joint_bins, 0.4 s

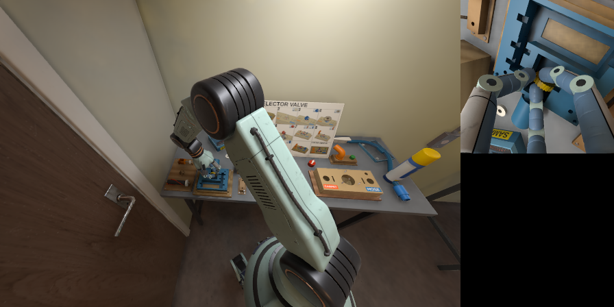R joints -16 38 97 -18 59 -22, 426 68 50, -25 -32 -91, 58 71 -41, 9, tips 0 -11 147, 10 6 147, -14 6 146. Torso joints 285. Base. Camera 40 176 690, 56 -28 -78, -45 -89 0

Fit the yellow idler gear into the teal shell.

128 128 128 127 128 131 0 128 131 127 124 125 127 131 126 127 128 128 128 128
